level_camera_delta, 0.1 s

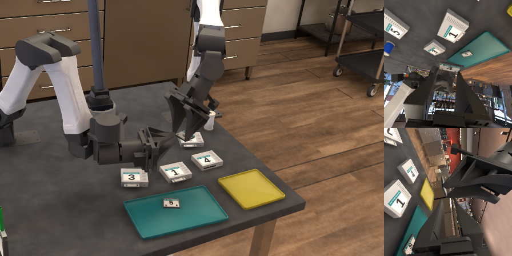R 26 727 1168, 96 -1 28, -1 -100 0, 24. L 54 721 1189, -44 78 -45, 72 0 -69, 42. Camera 857, 6 51 86, 99 -11 0

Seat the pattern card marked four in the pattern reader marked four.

R503502502500500500490 L500500500500500500497
